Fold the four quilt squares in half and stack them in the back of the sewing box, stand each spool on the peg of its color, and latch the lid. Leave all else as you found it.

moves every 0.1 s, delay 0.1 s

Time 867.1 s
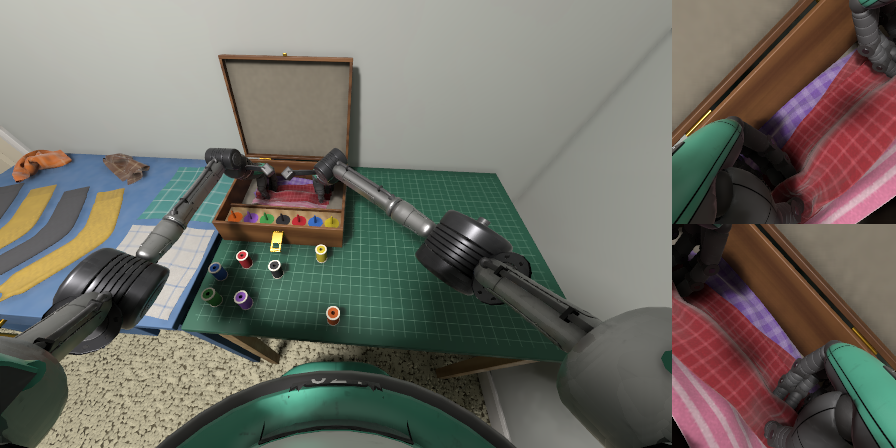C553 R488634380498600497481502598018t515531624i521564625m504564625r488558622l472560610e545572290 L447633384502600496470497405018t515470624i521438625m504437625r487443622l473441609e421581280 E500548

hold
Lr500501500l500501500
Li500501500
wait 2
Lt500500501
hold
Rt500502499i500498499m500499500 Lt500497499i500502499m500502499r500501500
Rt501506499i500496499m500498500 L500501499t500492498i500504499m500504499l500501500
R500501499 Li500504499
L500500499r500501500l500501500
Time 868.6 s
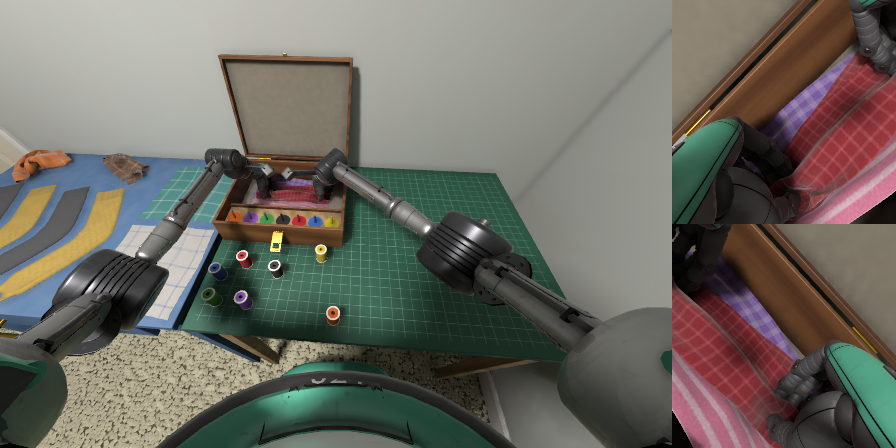C553 R488634380498600497481502598009t516537623i521560625m504561625r488557622l472559610e545573290 L447633383502600496470497405006t515463623i521443625m504441625r487445622l472443609e420581280 E500548

R500501499m500499500 L500500499t500497500r500501500l500501500
Rr500499500 Li500503499m500502499r500502500l500502500
R501500499m500499500 L500501499t500497499m500502499
Lm500503499r500502500
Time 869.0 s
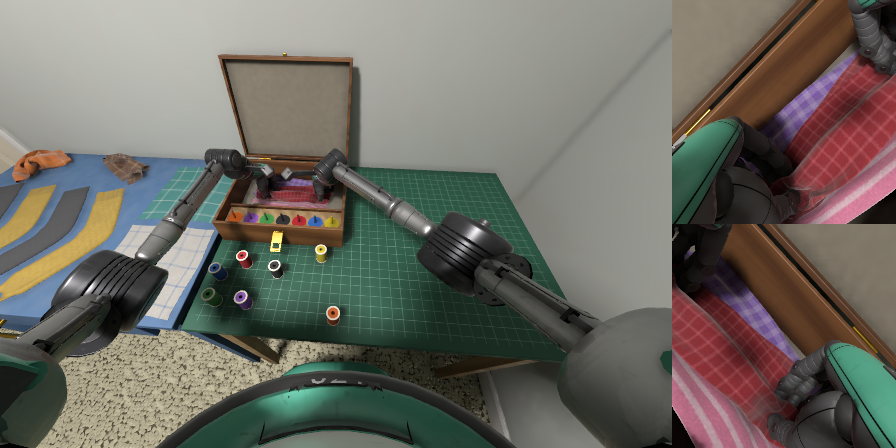C553 R488634379498600497481503598007t516537623i521559625m504560625r488556622l472558609e545573290 L447633383502600496470497405004t515462623i521443625m504442625r487447622l472445609e420581280 E500548

R500501499 Lm500502500
Ri500498500
R500501500
Rt500502500m500499500
Ri499497499l500499500
Rr500499500
Rt500503499m500498500
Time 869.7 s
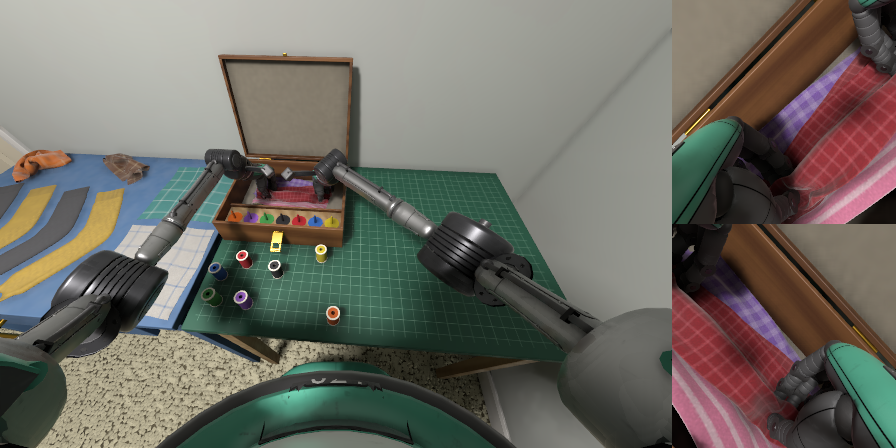C553 R488634379498600497481502598007t516538623i521559625m504560625r488556622l472558610e545573290 L447633383502600496470497405004t515462623i521443625m504443625r487448622l472446609e420581280 E500548

Rl500499500
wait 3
R500500499 L500499499
R500498499 L500498499
R501496499e506497503 L499496499501499500500
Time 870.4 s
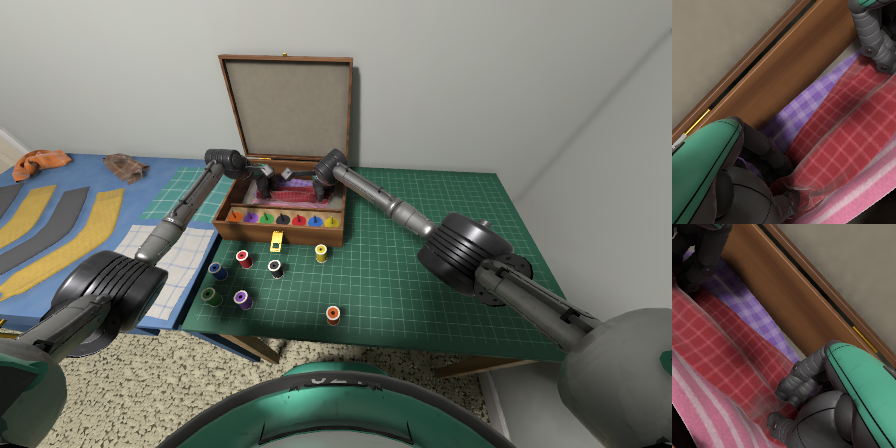C553 R488634379498600497481503598005t516538623i520558625m504559625r488555622l472556609e546573290 L447633383502600496470497405004t515462623i521443625m504443625r487448622l472446609e420581279 E500548

R500494499501500500500e509496503 L499493499502499500500
R500492499502500500500i500498500 L500492499502500500500
R500492498502500500500 L500491499502500500500
R500492498502500500500r500499500 L500491499502500500500
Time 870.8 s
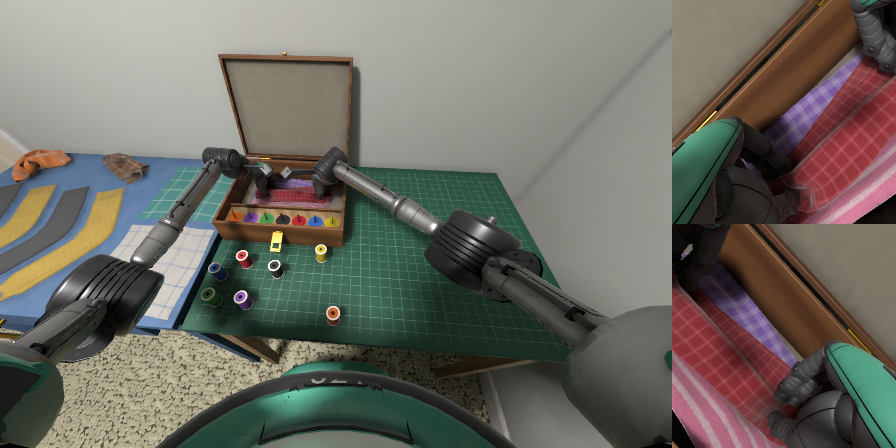C553 R488631379498600499481501598003t516539622i520557625m504558625r488555622l472556609e549572291 L447631382502600499470499404003t515462623i521444625m504444625r487448622l472446609e418582278 E500548

R500491499i500498500l500499500 L500491498502500500500
R500491499501500500500m500499500 L500491498502500500500i500502500
R500491499502500500500t500502500 L500491499502500500500
R500492498502500500500i500499499 L500491499
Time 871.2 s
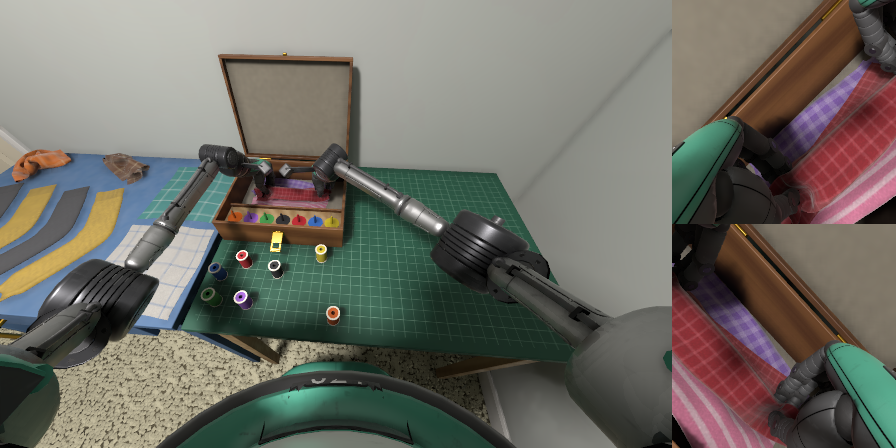C553 R488628378498600501481498598002t516540622i520556625m504558625r488554622l472556609e551573291 L447627382502600502471502404002t515462623i521444625m504444625r487448622l472446609e416583276 E500548

R500492498502500500500r500499500 L500491498502500500500t500497500m500501500l500501500
R500492499t500502500i500498500m500499500l500499500 L500491498i500502499
R500492499502500500500i500498500 L500492498502500500500i500503499
R499492499 L500493499t500496499m500502499r500502500l500501500
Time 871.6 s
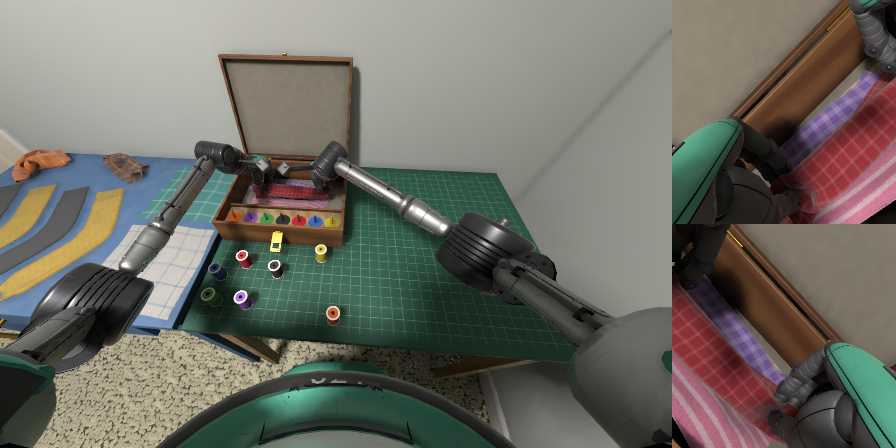C553 R488624378498600504481496598001t516540623i521556625m504557625r488553622l472555609e553573290 L447623381502600505471505405002t515461623i521445625m504444625r487448622l472446609e415583275 E500548

R500494498501500500500t500503499i500497499m500498499r500498500l500499500 L500494499501500500500
R500494499501500500500 L500494500501500500500l500501500
L500497499501500500500i500504499
R500498500m500499500 L500498499
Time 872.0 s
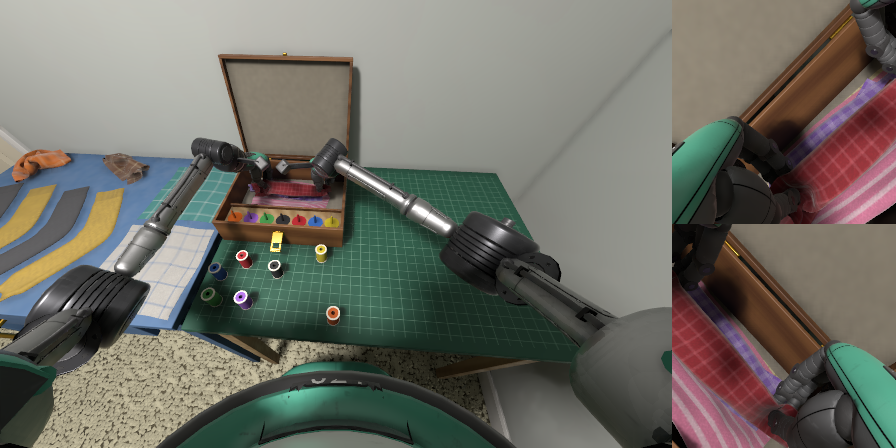C553 R488622377498600506481494598000t516541623i521556625m504556624r488551622l472554609e554573290 L447621381502600506471507405001t515461623i521445625m504445625r487450622l472447609e414583274 E500548

hold
hold
hold
R500497499501500500500 L501497500501500500500
R500493499502500500500 L500493500
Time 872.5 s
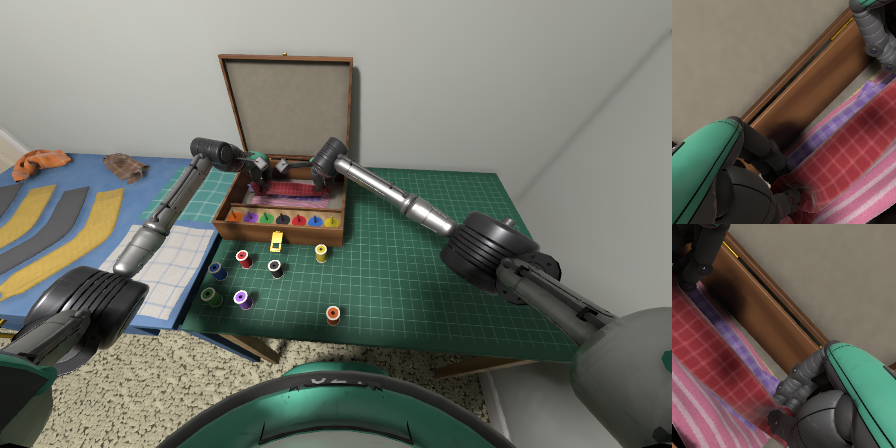C553 R488621377498600506481494598000t516541623i521556625m504556625r488551622l472554609e554573290 L447620381502600507471507405001t515462624i521445625m504445625r487450622l472448609e414583274 E500548

R500489499503500500500 L500489499502500500500
R500485499503500500500 L500485498503500500500
R500482497504500500500 L500483497504500500500
R500480497504500500500 L499481497504500500500
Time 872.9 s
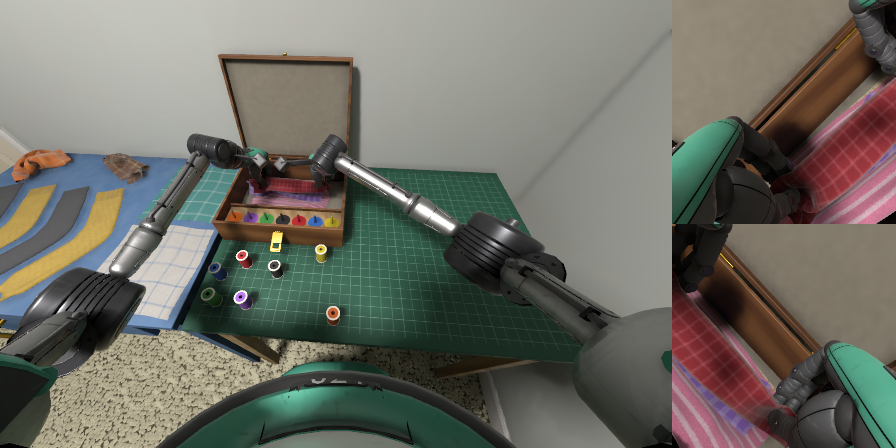C553 R488616377498599511481489598000t516541623i521556625m504556625r488551622l472554609e557573290 L447615381502599511471511405001t515462624i521445625m504445625r487450622l472448609e412583273 E500548

R500481497504500500500 L500480497504500500500
R499480496504500500500e508496502 L501480496504500500500
R500481495504500499500 L500481496504500500500
R501481496504500499500 L500481496504500500500
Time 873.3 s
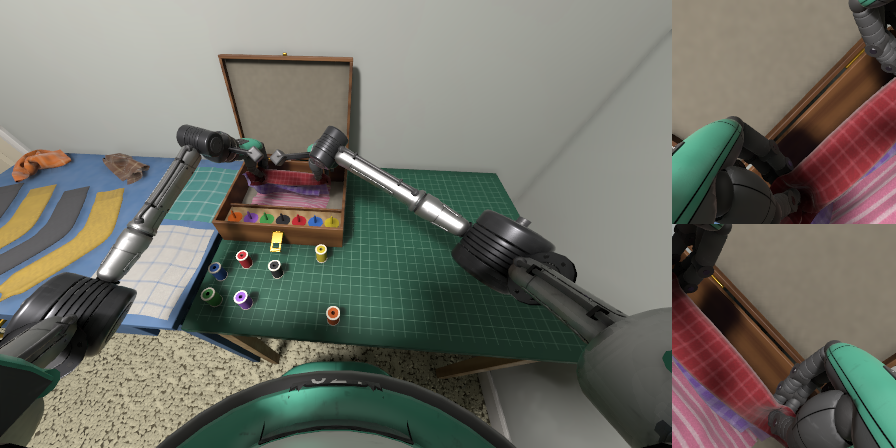C553 R487607376499598517481483597000t516541623i521556625m504556625r488551622l472554609e560572291 L447607379502598517471517406001t515462624i521445625m504445625r487450622l472448609e409583271 E500548

R500481496504500500500 L501481496503500500500
R500481495503500500500 L501481495503500500500
R501481495503500500500 L501481495
R501481494 L501482494502500499500
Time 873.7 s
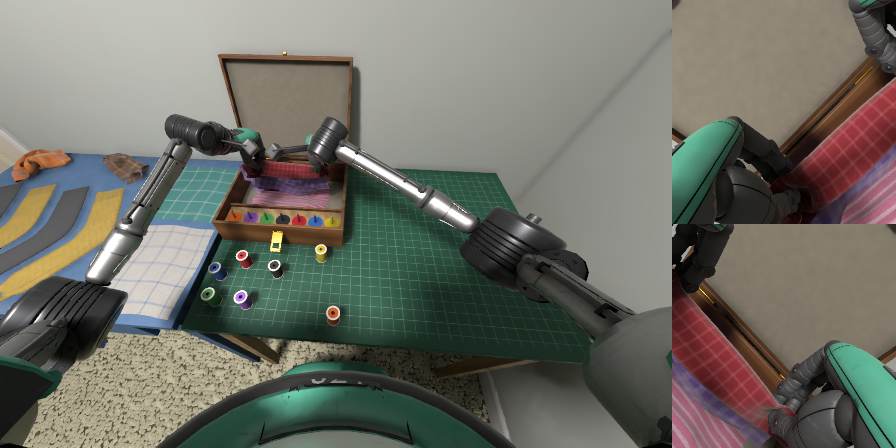C553 R488599374499597523481478596000t516541623i521556625m504556625r488551622l472554609e562571291 L447598378502597522471522407001t515461624i521445625m504445625r487450622l472448609e407582270 E500548

R501482493502500500500 L501481493502501499500
R501482492502500500500 L501482492502501500500
R502482492502500500500 L502482491502500500500
R502482491502500499500 L502482491502500500500
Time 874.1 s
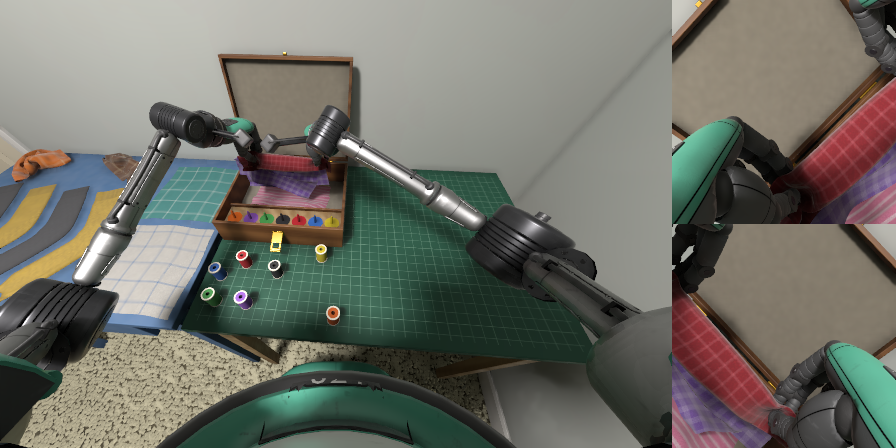C553 R488591371499597526481474595000t516541623i521556625m504556625r488551622l472554609e565570291 L447590375503597525471525408001t515461624i521445625m504445625r487450622l472448609e405582269 E500548

R502482490502500499500e507495502 L503482490503500500500
R502482489502500500500e508495501 L503482489
R503483488502500500500 L502483489502500500500
R503482488503500500500 L503482489503500500500
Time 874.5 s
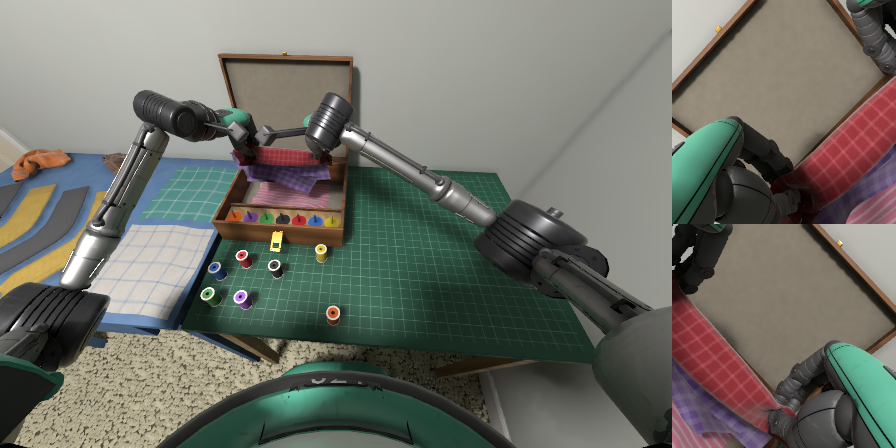C553 R489583367499596529481471594000t516541623i521556625m504556625r488551622l472554609e567569292 L448582370503596529471529409001t515461624i521445625m504445625r487450622l472448609e403581267 E500548

R503483488 L503484487502500500500
R503484487502500500500 L503484487502500500500
R502485488 L503485488
R502488489502500500500 L503487489501500500500
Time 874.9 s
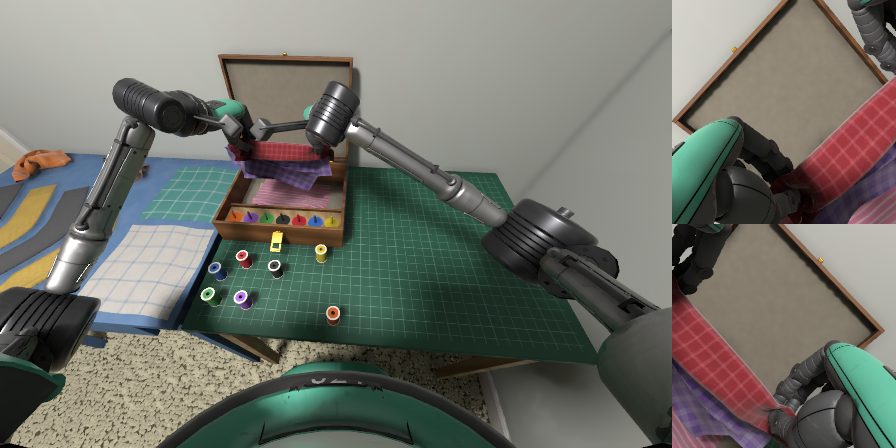C553 R490576361499594533481467593000t516541623i521556625m504556625r488551622l472554609e570568292 L449576365503595532471532410001t515461624i521445625m504445625r487450622l472448609e402581266 E500548

R502490492 L502490492501500500500
R502494494 L501494495501500500500
L501496497
R500499500500500499500 L500499499
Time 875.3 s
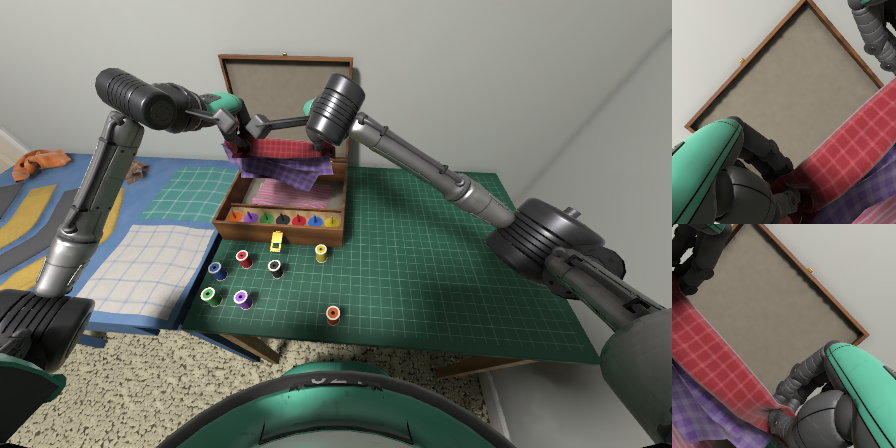C553 R491572358499594535481466592000t516541623i521556625m504556625r488551622l472554609e571568292 L450572362503594534471533410001t515461624i521445625m504445625r487450622l472448609e401581265 E500548

R500499500
hold
hold
hold
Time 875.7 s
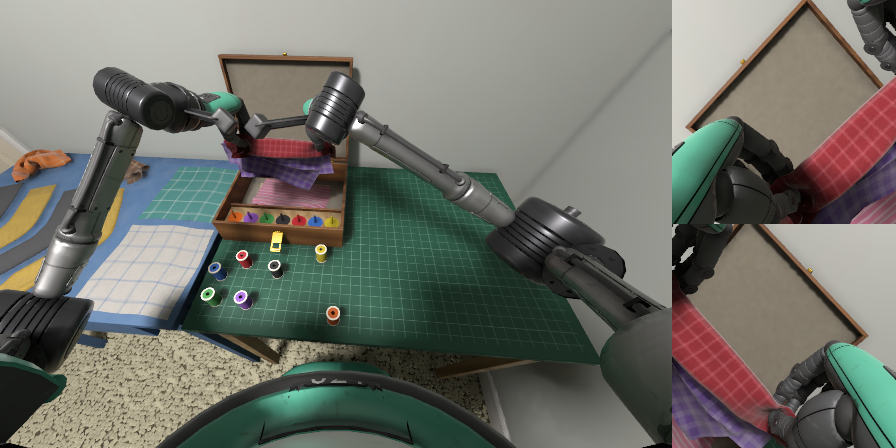C553 R491572358500594535481466592000t516541623i521556625m504556625r488551622l472554609e570568292 L450572362503594534471533410001t515461624i521445625m504445625r487450622l472448609e401581265 E500548

hold
R500500500
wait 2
B500499497
B501494486
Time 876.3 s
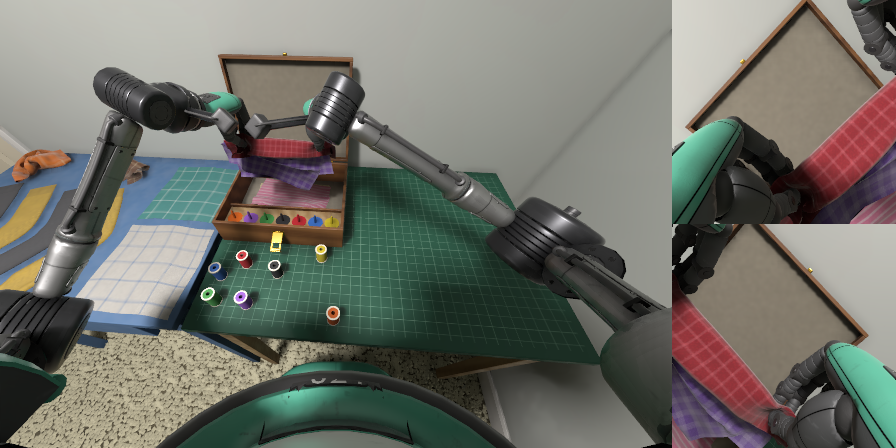C553 R491572358500594535481466592000t516541623i521556625m504556625r488551622l472554609e570568292 L450572362503594534471533410001t515461624i521445625m504445625r487450622l472448609e401581265 E500548

B501487471
B502481456
B502476444
B502472436
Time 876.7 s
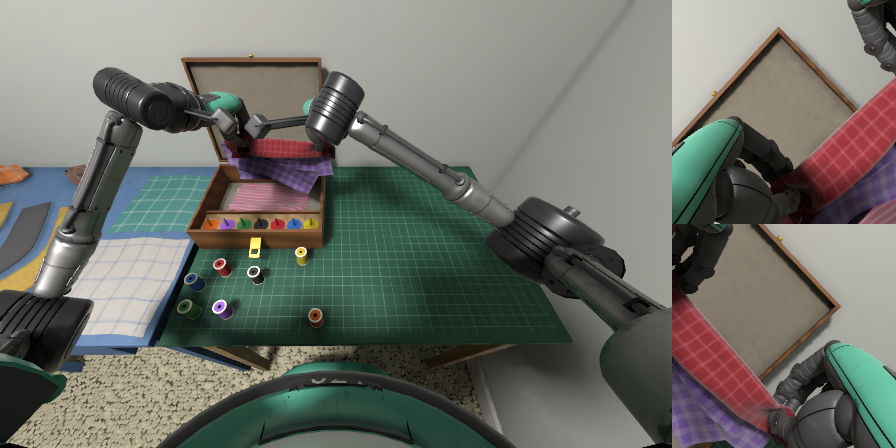C553 R491572358500594535481466592000t516541623i521556625m504556625r488551622l472554609e571568292 L450572362503594534471533410001t515461624i521445625m504445625r487450622l472448609e401581265 E500548

B502471432
B502472433
B501474439
B501478449
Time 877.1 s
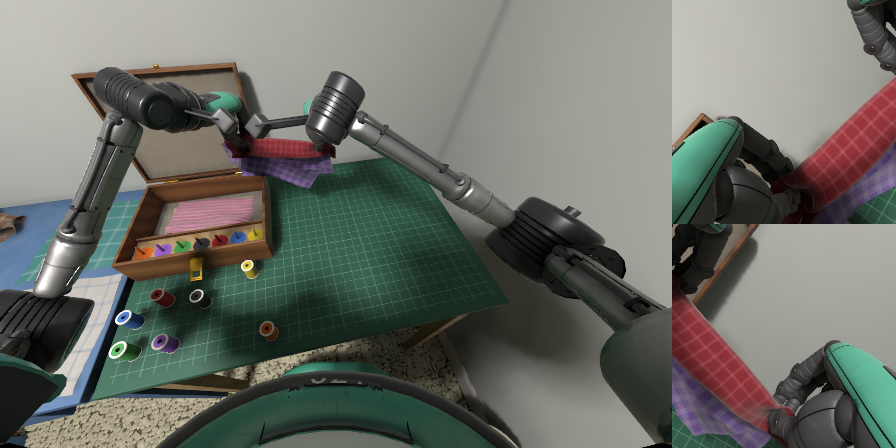C553 R491572358500594534481466592000t516541623i521556625m504556625r488551622l472554609e567568293 L450572362503594534471533410001t515461624i521445625m504445625r487450622l472448609e398580263 E500548

B502484462
B501491478
hold
hold
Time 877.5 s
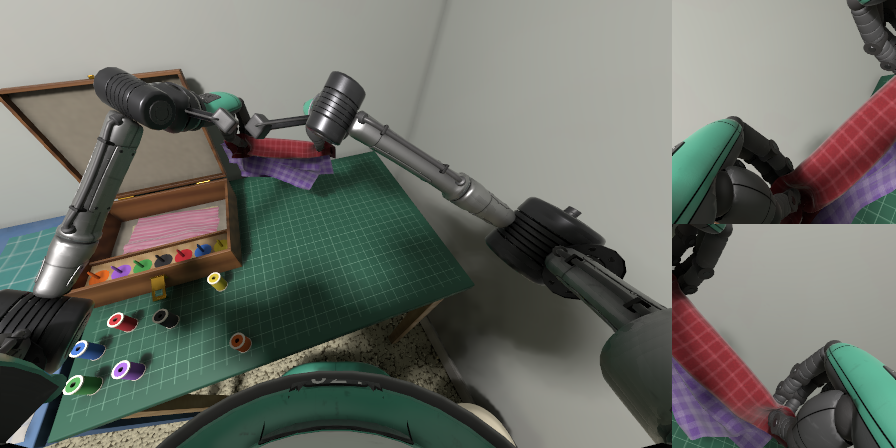C553 R491572358500594534481466592000t516541623i521556625m504556625r488551622l472554609e570568291 L450572362503594534471533410001t515462624i521445625m504445625r487450622l472448609e400580265 E500548

hold
hold
hold
hold
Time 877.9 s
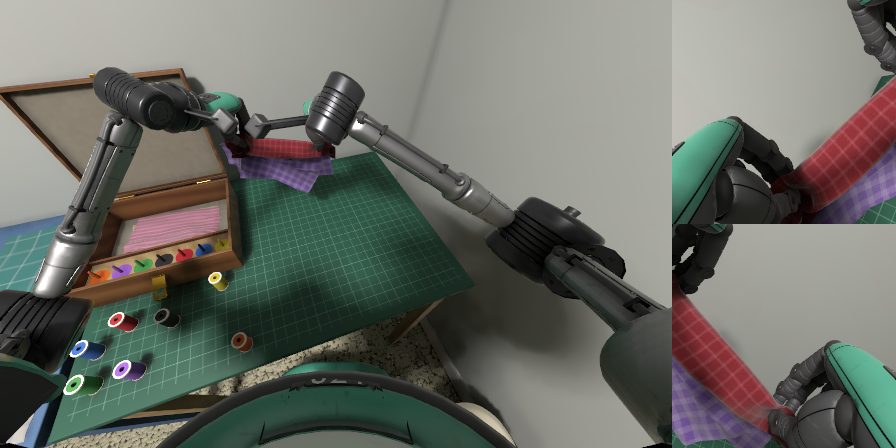C553 R491572358500594535481466592000t516541623i521556625m504556625r488551622l472554609e570568292 L450572362503594534471533410001t515462624i521445625m504445625r487450622l472448609e401580265 E500548

hold
hold
hold
hold
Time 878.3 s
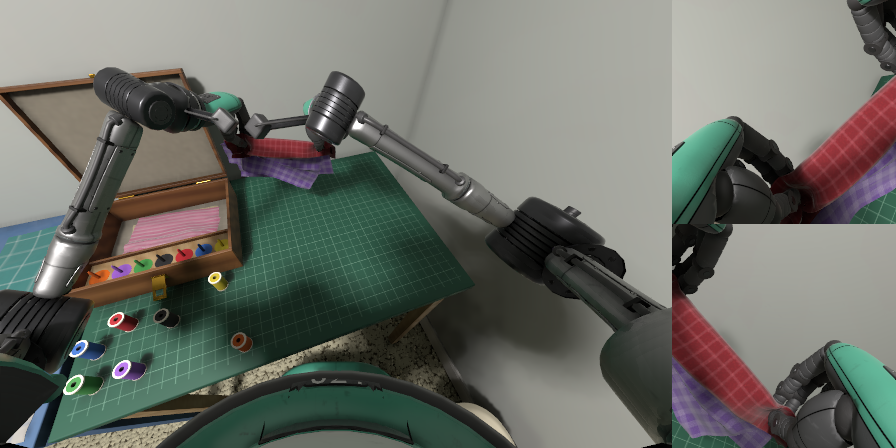C553 R491572358500594535481466592000t516541623i521556625m504556625r488551622l472554609e571568292 L450572362503594534471533410001t515462624i521445625m504445625r487450622l472448609e401581265 E500548

hold
hold
hold
hold
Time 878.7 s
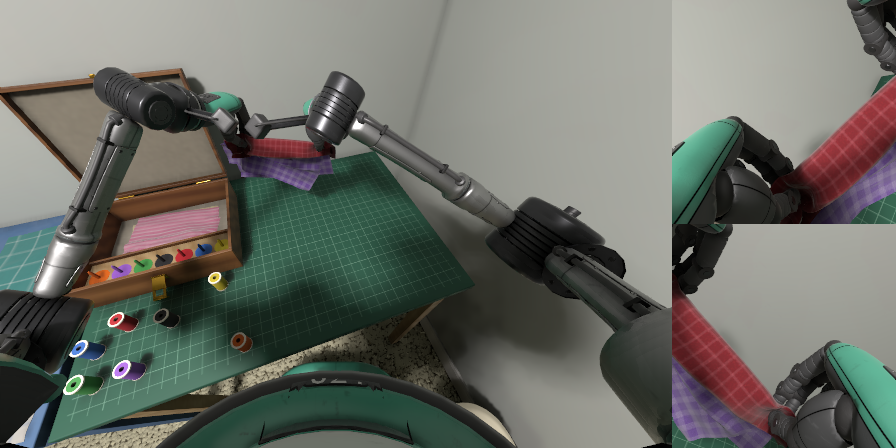C553 R491572358500594535481466592000t516541623i521556625m504556625r488551622l472554609e570568292 L450572362503594534471533410001t515462624i521445625m504445625r487450622l472448609e401581265 E500548

hold
hold
hold
hold
R501501498500499500500 L501501497500499500500
